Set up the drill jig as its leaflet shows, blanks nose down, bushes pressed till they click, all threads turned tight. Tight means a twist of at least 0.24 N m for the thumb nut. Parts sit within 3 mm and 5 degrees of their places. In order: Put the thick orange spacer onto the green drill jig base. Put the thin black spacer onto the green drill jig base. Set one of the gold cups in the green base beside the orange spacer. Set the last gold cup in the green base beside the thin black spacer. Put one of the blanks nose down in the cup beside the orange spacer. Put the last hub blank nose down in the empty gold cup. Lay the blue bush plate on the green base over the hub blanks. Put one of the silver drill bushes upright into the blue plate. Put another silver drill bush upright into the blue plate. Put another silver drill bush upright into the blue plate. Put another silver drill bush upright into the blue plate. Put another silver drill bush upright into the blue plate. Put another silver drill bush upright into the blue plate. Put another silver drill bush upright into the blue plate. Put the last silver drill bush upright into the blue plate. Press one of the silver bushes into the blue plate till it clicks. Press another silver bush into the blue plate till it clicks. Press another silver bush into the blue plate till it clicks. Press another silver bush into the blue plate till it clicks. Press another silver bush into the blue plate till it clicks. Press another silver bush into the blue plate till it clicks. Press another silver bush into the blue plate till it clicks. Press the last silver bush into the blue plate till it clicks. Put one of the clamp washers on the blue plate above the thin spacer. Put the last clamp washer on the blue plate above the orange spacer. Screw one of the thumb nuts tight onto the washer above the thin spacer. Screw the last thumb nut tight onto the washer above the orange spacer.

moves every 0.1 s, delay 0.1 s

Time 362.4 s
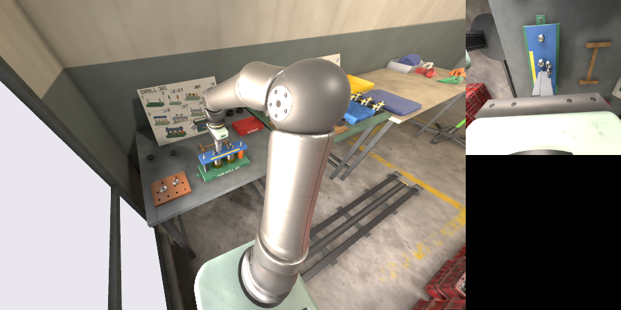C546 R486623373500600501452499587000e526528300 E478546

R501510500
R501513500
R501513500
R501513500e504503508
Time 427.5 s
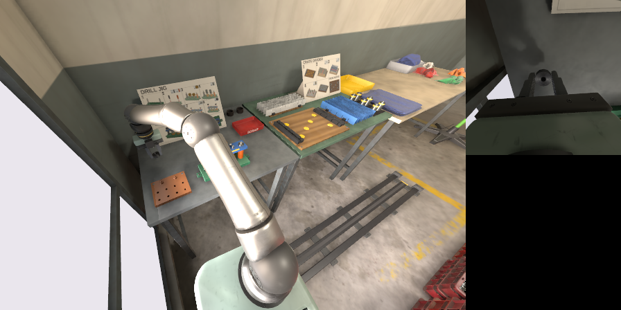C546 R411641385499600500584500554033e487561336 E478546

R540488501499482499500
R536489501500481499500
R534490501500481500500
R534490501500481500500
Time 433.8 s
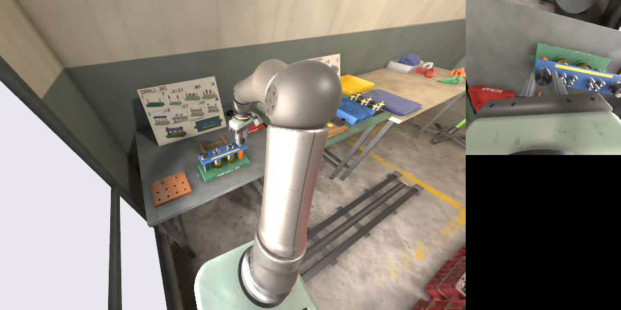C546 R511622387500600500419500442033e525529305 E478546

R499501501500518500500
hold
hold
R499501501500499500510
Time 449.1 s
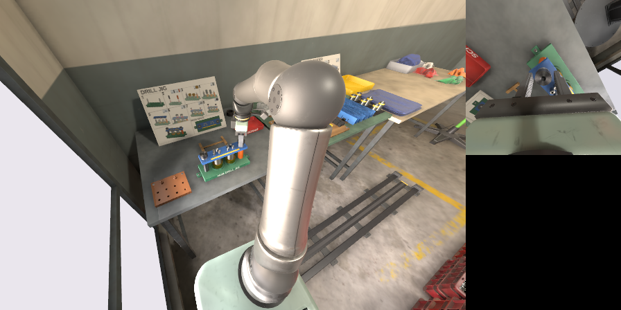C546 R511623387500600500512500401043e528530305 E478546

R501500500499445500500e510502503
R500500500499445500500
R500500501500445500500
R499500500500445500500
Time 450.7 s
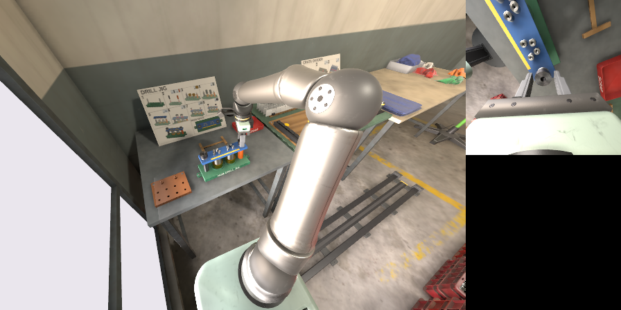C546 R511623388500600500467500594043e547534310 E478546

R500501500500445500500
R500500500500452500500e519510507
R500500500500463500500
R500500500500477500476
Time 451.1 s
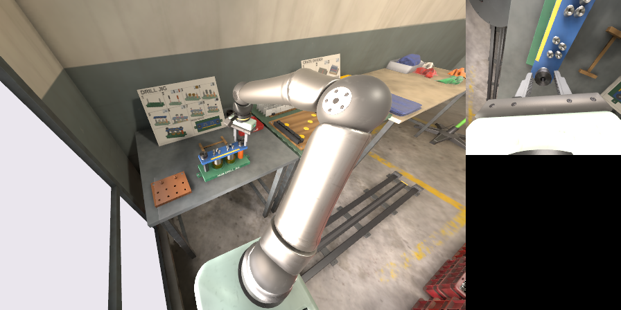C546 R511623388500600500411500545043e554538313 E478546

R500500500500490500500
hold
hold
R500500500500508500500
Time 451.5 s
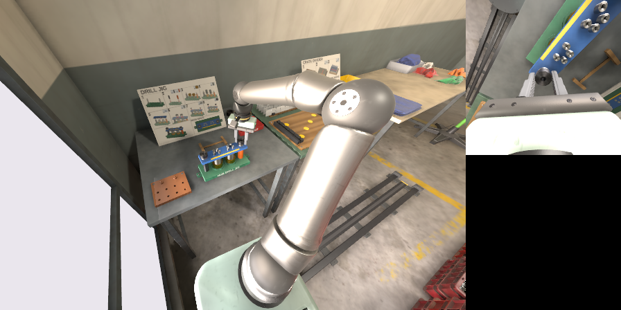C546 R511623388500600500405500531033e555538313 E478546

R500500500500521500500
R500501500500535500500
R500501500500547500500
R500501500500553500500
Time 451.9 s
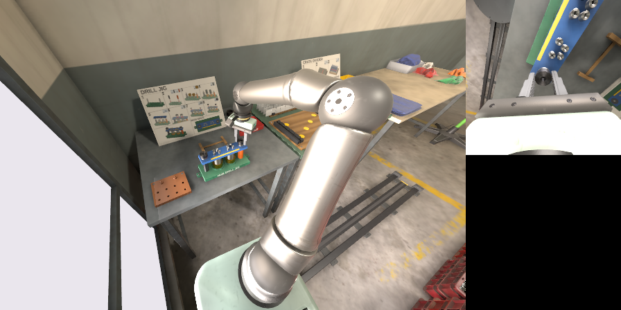C546 R511623388500600500425500566033e549535311 E478546

R500501500500554500500
R500501500500555500500
R500500500500555500500e488496497
R500500500500555500500
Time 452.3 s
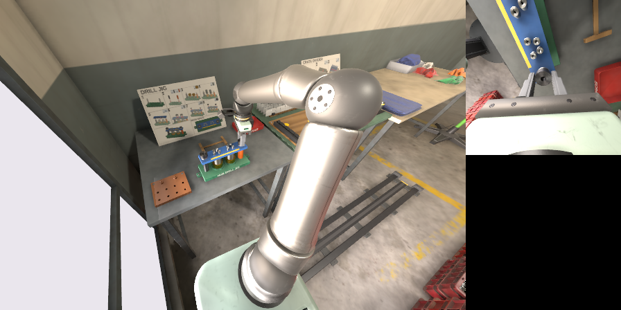C546 R511623388500600500498500600033e542533309 E478546

R500500500500555500500
R500500500500555500500
R500500500500554500500
R500500500500555500500
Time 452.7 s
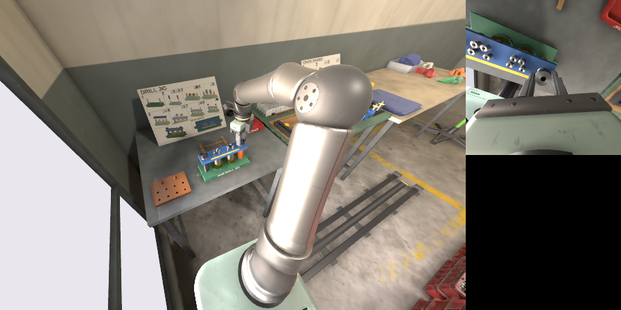C546 R511623387500600500573500568033e537531307 E478546

R500500500499555500500
R500500500499555500500
R500500500500555500500e495499500
R500500500500555500500
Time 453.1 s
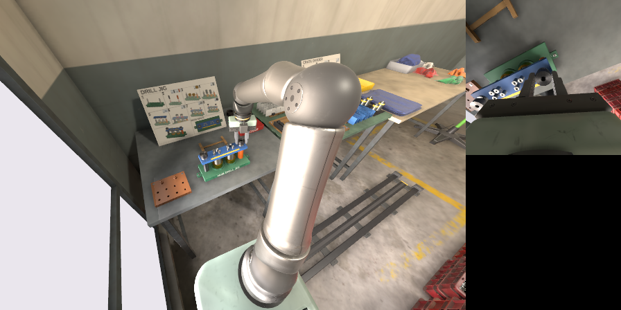C546 R511623387500600500600500491033e533530307 E478546

R500500500500555500500
R500500500500554500500
R500500500500554500500
R500500500500555500500
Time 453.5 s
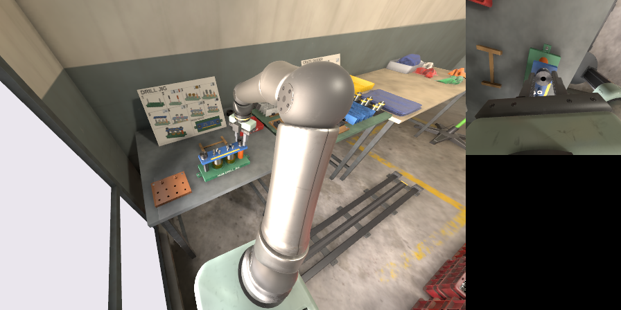C546 R511623387500600500560500420033e530530306 E478546

R500500500500555500500
R500500500500555500500
R500500500499555500500
R500500500499555500500e497501501
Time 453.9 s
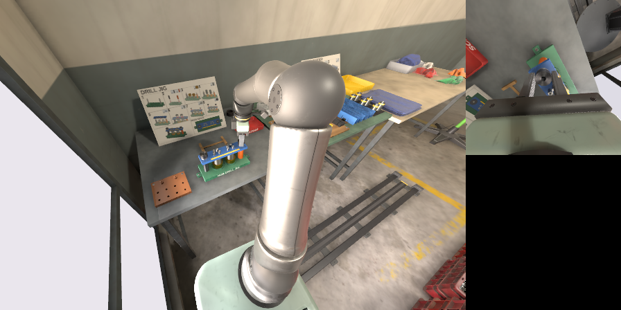C546 R511623388500600500480500402033e526530305 E478546

R500500500500555500500
R500500500500549500500
R500500500500537500500
R500500500500524500500
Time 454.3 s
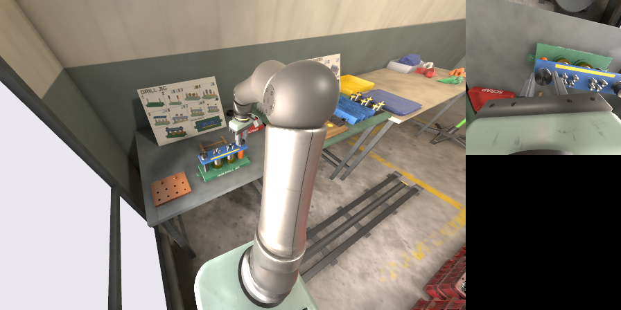C546 R511623387500600500418500443033e525530305 E478546

hold
R500500500500502500500
hold
hold
R500500500500500500510
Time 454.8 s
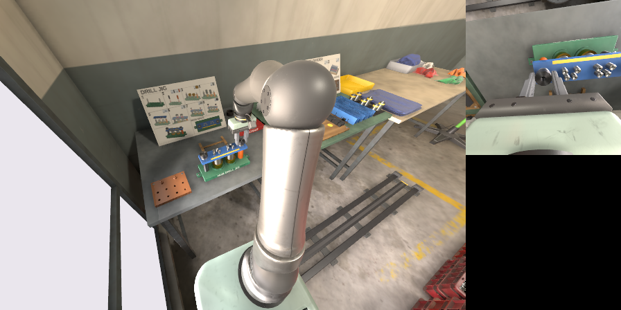C546 R511623387500600500410500455033e524530305 E478546

hold
hold
hold
R500500500500493500500
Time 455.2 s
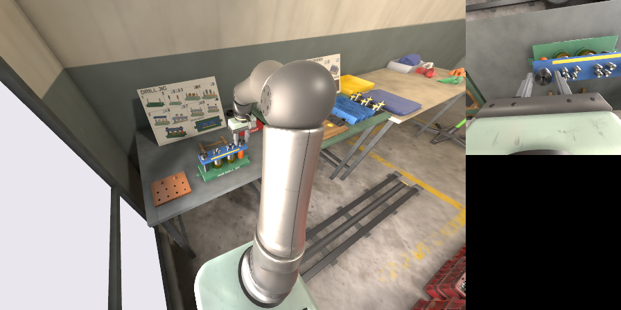C546 R511623387500600500410500455043e524530305 E478546

R500500500500479500500
R500500500500465500500
R500500500500454500500
R500500500500447500500
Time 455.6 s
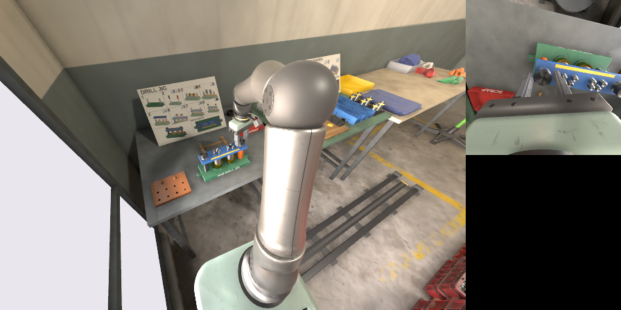C546 R511623387500600500442500418043e525530305 E478546

R500500500500445500500
R500500500500445500500e509501503
R500500500500445500500
R500500500500446500500
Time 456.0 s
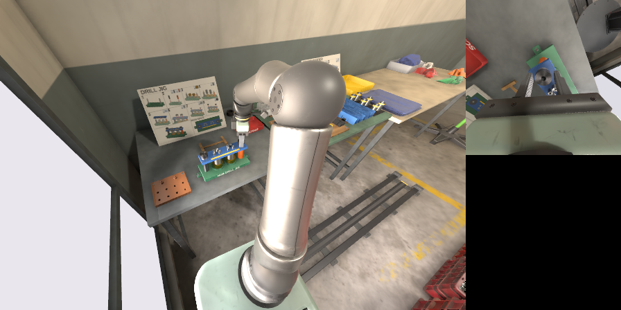C546 R511623388500600500522500403043e529530306 E478546

R499501500500445500500
R500501500500445500500
R500500500500445500500
R500500500500445500500e510502503
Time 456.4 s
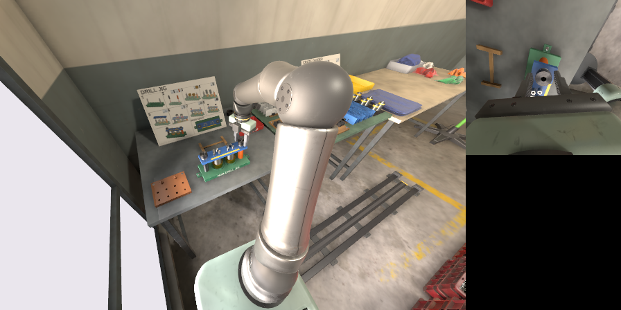C546 R511623387500600500588500452043e531530306 E478546

R500500500500446500500
R501500500500446500500
R500500500500445500500
R500500500500445500500
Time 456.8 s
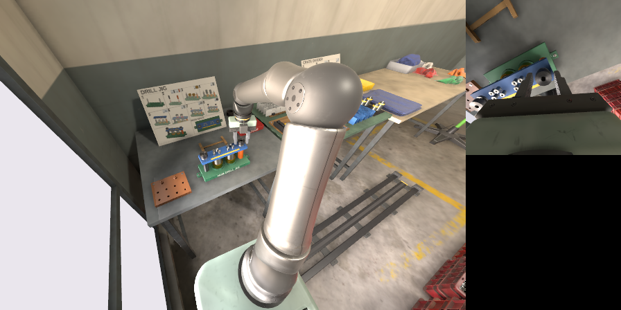C546 R511623388500600500595500533043e535531307 E478546

R500500500500445500500e512503503
R500500500500445500500
R500500500500445500500
R499500500500445500500
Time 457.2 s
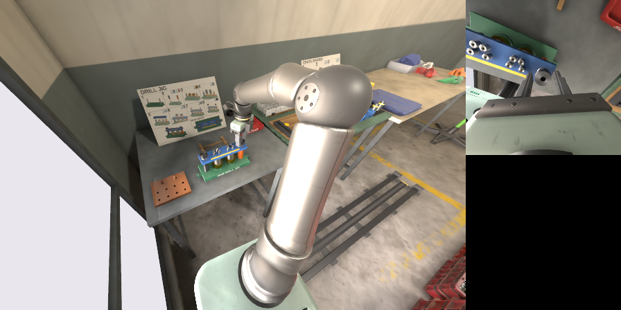C546 R511623388500600500538500592043e540532308 E478546

R500500500500446500500e515505504
R500500500500446500500
R500500500500445500500
R500500500500445500500
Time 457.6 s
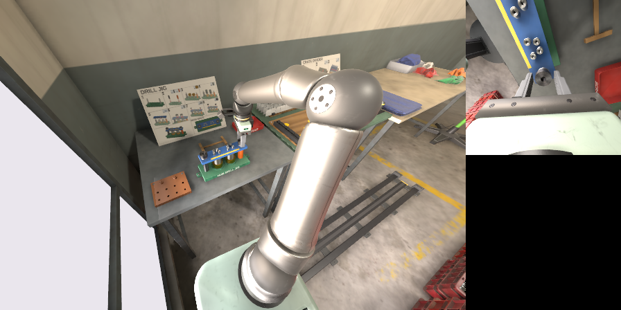C546 R511623387500600500457500590043e546534310 E478546

R501500500500445500500
R500500500500452500500e519508506
R500501500500463500500
R500501500500476501476
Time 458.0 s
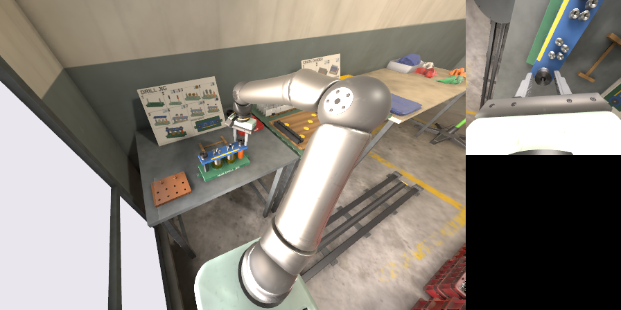C546 R511623388500600500408500540043e554538313 E478546

hold
R500500500500498500500
hold
R500500500500508500500
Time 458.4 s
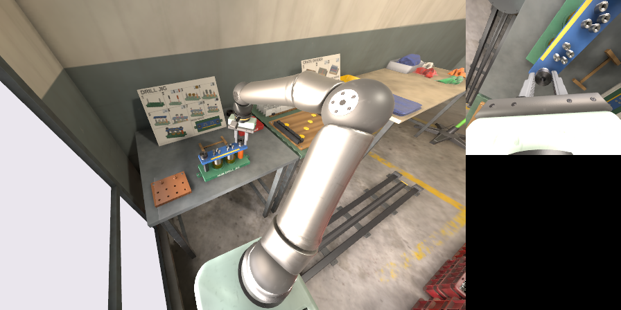C546 R511623387500600500405500531033e555538313 E478546

R500500500500521500500
R500500500500534500500
R500500500500546500500
R500500500500552500500
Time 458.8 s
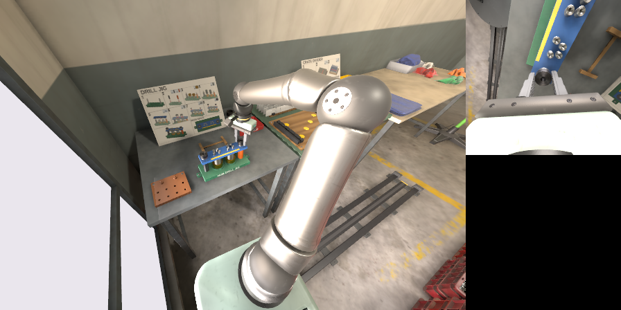C546 R511623388500600500431500573033e549535311 E478546

R500500500500553499500
R500500500500554499500
R500500500500554500500e488496497
R500500500500553500500
